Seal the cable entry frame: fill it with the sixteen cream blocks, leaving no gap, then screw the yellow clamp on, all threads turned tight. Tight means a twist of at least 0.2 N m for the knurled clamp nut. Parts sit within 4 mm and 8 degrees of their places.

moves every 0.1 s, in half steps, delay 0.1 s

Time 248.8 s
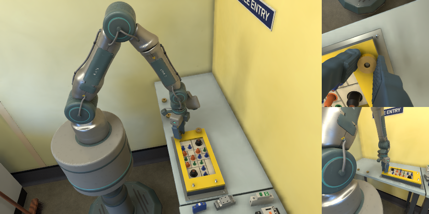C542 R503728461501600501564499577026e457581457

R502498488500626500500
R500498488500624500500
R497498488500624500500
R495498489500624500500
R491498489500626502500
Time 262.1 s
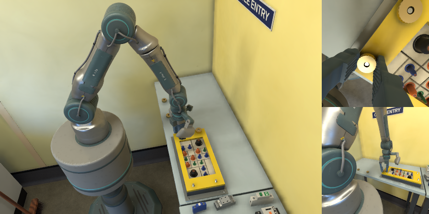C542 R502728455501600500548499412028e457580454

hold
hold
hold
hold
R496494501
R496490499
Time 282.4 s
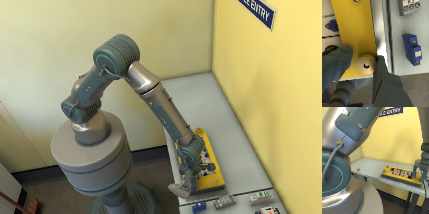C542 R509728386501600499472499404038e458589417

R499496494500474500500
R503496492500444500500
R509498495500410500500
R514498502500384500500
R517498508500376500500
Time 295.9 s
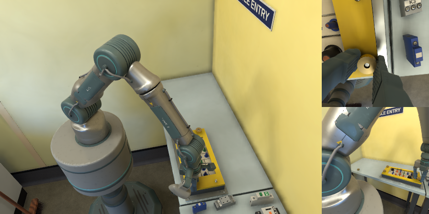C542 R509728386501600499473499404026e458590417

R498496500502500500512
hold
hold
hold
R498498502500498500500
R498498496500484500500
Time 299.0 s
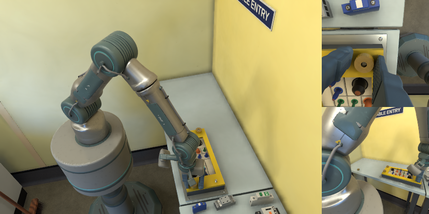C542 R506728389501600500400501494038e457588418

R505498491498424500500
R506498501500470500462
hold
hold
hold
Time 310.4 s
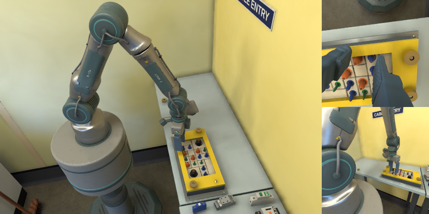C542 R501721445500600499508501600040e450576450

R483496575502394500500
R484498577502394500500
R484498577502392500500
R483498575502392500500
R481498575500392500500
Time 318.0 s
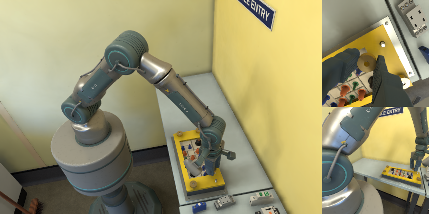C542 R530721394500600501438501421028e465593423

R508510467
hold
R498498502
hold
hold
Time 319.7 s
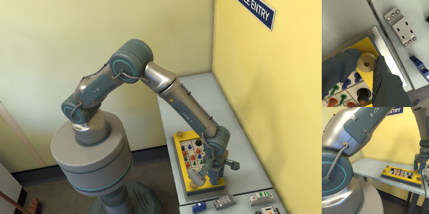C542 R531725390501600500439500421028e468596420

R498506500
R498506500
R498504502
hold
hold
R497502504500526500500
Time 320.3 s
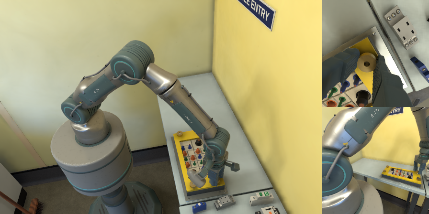C542 R531727390500600500439500421028e468597420

R495502507500554500500
R493502511500588500500
R494502513500610500500
R496502515500624500500
R500502516500626500500
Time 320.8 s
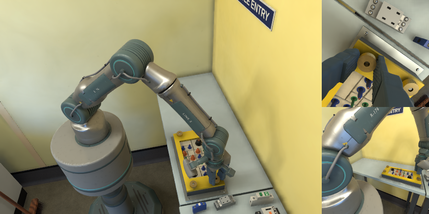C542 R530727392500600499403500475028e468596421

R502502516500626500500
R506502513500626500500
R507502511500628500500
R509502509500628498500
R511502505500626498500
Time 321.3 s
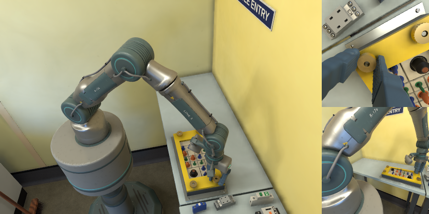C542 R531727395500600499436501577028e469596423

R512502502500626498500
R512502498500626498500
R512502497500626498500
R509502493500626498500
R507502491500628498500
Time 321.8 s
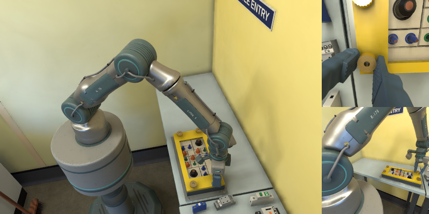C542 R535727395500600500540500592028e471598423

R504502487500628500500
R502502488500626500500
R498502486498626500500
R494502487498628500500
R492502487498628500500
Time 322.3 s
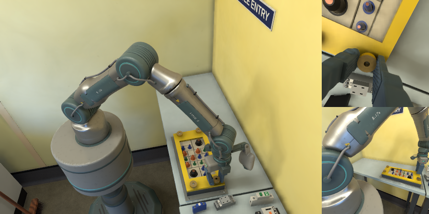C542 R537727392501600500600499504028e471600421

R489502489498626500500
R487502492500626500500
R485502494500628502500
R483502496500628502500
R482502500500622502500
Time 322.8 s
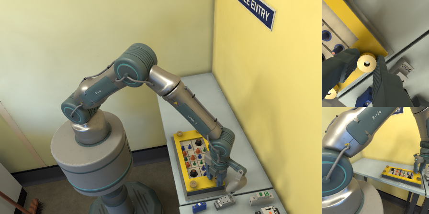C542 R535727389501600500557499418028e470599420

R484502502500602502500
R488500503500576502500
R492500503500542502500
hold
hold
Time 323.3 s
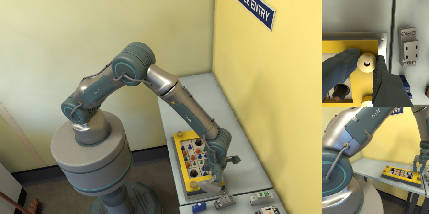C542 R532727389501600499482500402028e469598420

hold
R498502502500500500511
hold
hold
R497500504
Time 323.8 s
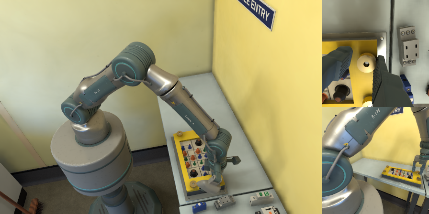C542 R532727389501600499482499402039e469598420

R498498500500492500500
R501498496500476500500
R505498493500448500500
R512498497500414500500
R512496502500392500500
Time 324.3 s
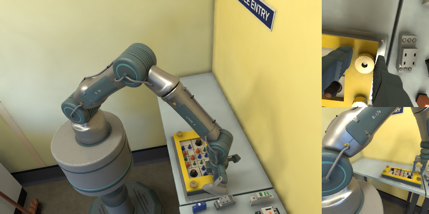C542 R534727388501600499517499402039e470599419

R513496508500384500500
R512496513500384500500
R510498515500384500500
R506498515500384500500
R502498518500384500500
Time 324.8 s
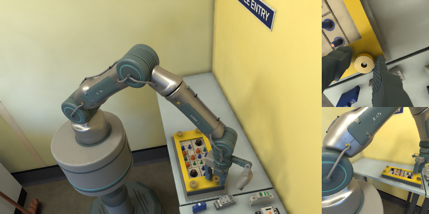C542 R537727390500600499589500455039e471601420

R500496518500384498500
R496496519502384498500
R492496517502384500500
R488498516500384500500
R486496514500384500500
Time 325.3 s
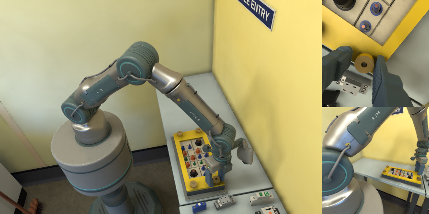C542 R537727395501600500579500562039e471599423

R483496512500384500500
R481496508500384500500
R481498506500384500500
R478498503500386500500
R480496499500386500500
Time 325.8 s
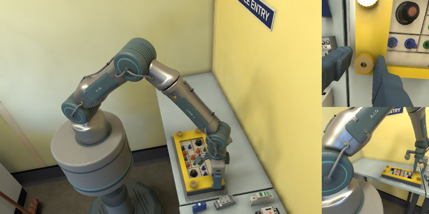C542 R533727397501600499487501599039e469597424

R481496492500384500500
R483496490500384500500
R484498488500384502500
R488498487500384502500
R492498485500384500500
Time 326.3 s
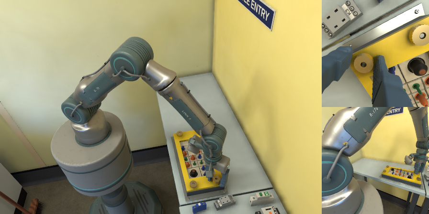C542 R529727394500600500408500540039e468596422

R494498483500384500500
R498498486500408500500
R505498495500452500500
R506498501498486498461
hold
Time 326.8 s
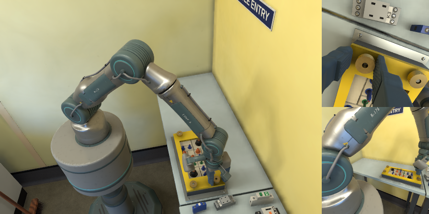C542 R530727392501600500402500479039e468597421

R498496502
hold
hold
R498496500
R498496502502514500500
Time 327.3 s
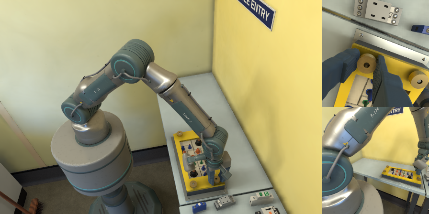C542 R530728392500600499402500479027e468597421

R499496504502536500500
R499496508500566500500
R499496510500594500500
R502496512500612500500
R503496512500620500500
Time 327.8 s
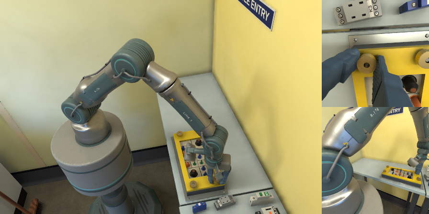C542 R530728394500600500409500541027e468596422

R507496509500620498500
R509496507500620498500
R509496505500620498500
R510496503500620498500
R510496501500620498500
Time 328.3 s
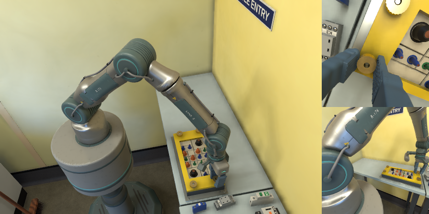C542 R533728396500600500492500600027e470597423

R510496497500620500500
R507496495500620500500
R507496493498620500500
R505496491498620500500
R503496490498620500500
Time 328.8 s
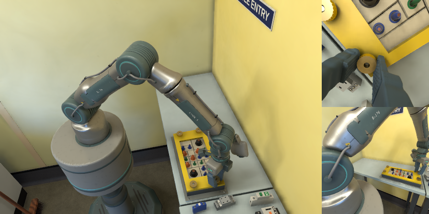C542 R536728394500600500583499555027e471599422

R498496488498618500500
R497496488498618500500
R495496489498620500500
R491496489500620500500
R489496491500620502500
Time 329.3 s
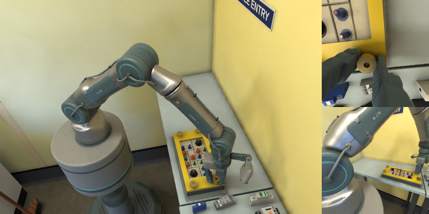C542 R536728391501600500589499454027e471600420

R487496494500620502500
R485496496500620502500
R486496498500620502500
R486496500500606502500
R488496502500584502500
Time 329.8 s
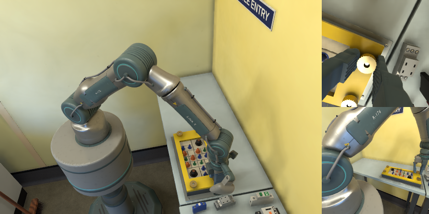C542 R534728389501600499514499401027e470599420

R492496503500554502500
R496496502500526500500
hold
hold
R498496502500498500511
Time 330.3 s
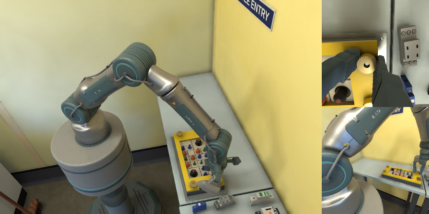C542 R532728389501600499481499402027e469599420

hold
hold
hold
R498496502500496500500
R500496498500482500500
R503496494500462500500
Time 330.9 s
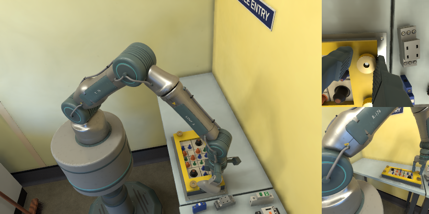C542 R532728389500600499483499401039e469599419

R509496495500426500500
R512498500500394500500
R515498508500378500500
R513498510500376500500
R510496515500374500500
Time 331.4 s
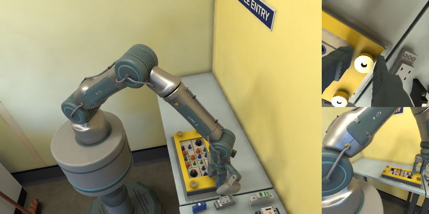C542 R536728389500600499559499419039e471601420

R508496515502374500500
R505496520502374498500
R501498520500376498500
R495496521500376498500
R490496519500374500500
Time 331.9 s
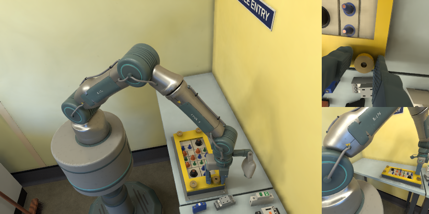C542 R538728393501600499599499517039e472600422

R486498516500374500500
R484498514500374500500
R481496510500376500500
R481496506500376500500
R478496503500376502500
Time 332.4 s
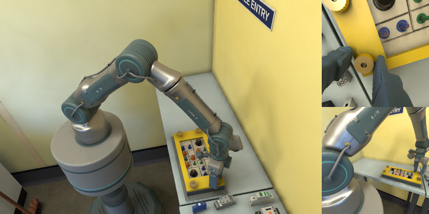C542 R535727397501600499528500596039e470597424

R478498499500374502500
R479496495500374500500
R481496490500374500500
R484496488500376500500
R486498486500374502500
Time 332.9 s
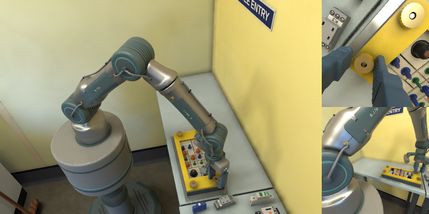C542 R530727395501600499426501567039e468596423

R490498483500374500500
R494498483500374500500
R500498482500376500500
R504498483500384500500
R507496493500424500500
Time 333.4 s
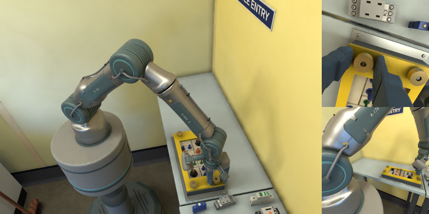C542 R529728391501600500407501464039e468597420

R506498501498468500462
R503498506
hold
hold
R498496502500506498500
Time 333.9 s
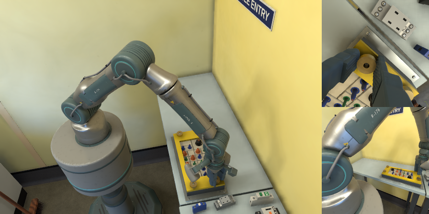C542 R530728390500600499418500443027e469597420

R497496504500524498500
R495496507500548498500
R495496511502580498500
R496496513502606498500
R498496514500616498500
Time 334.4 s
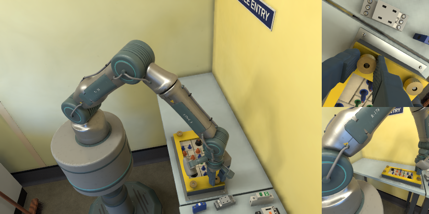C542 R530728392500600499402500482027e468597421

R500496514500618498500
R504496514500618498500
R505496511500620498500
R509496509500620498500
R509496507500618498500
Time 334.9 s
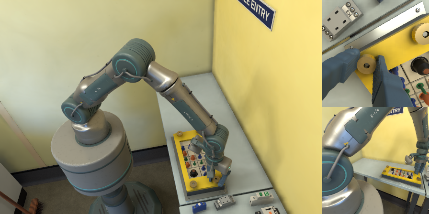C542 R531728395500600500436500577027e469597422

R511498505500618498500
R510498503498618498500
R512498498498620498500
R510498497498620498500
R509498493498618500500
